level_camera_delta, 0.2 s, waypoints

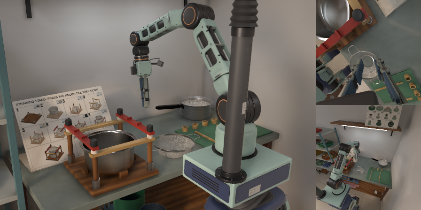R -51 468 1437, 10 98 -18, -27 20 94, 31. Base. Camera 1551, 0 32 95, 100 -1 0

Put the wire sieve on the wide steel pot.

R535520519497482501500 B500500500
